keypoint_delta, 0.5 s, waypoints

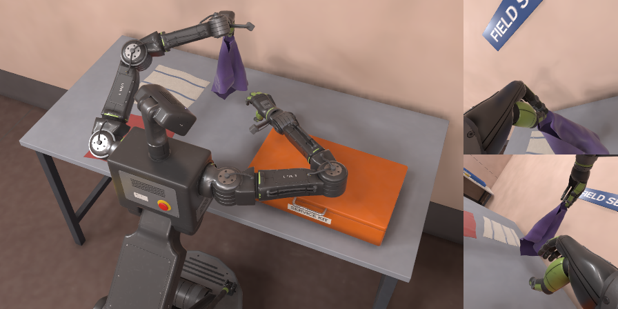R 49 1375 1471, -26 82 52, -36 -58 73, 50, tips 15 14 124, 21 79 125, 4 79 125, -13 80 122, -28 82 109. L -30 1163 1672, 6 93 37, -8 37 -92, 0, tips 13 -40 124, 21 -44 124, 4 -53 127, -13 -47 122, -28 -49 109. Base. Camera 1562, -2 74 67, 100 2 0

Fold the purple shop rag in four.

R501500500498497502501502496t500500500i500500500r500500500l500500500 L499500500t505474488i498510495m501510495r500500500l500500500 B500500500
